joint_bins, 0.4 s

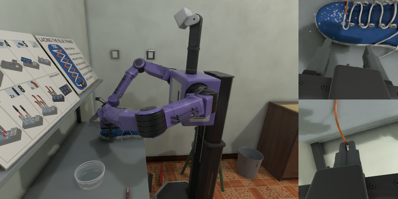R joints 113 29 28 94 6 27 127, 672 -207 63, 77 16 -62, -10 99 13, 4. L joints 87 36 77 96 -56 -51 -27, 508 -4 88, 2 -62 -79, -100 -3 0, 60. Torso joints 739. Base. Camera 379 862 567, -11 -94 -31, -99 10 2

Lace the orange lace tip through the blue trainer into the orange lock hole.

106 191 176 134 99 32 117 0 128 128 128 128 128 128 128 162 128 128 128 128
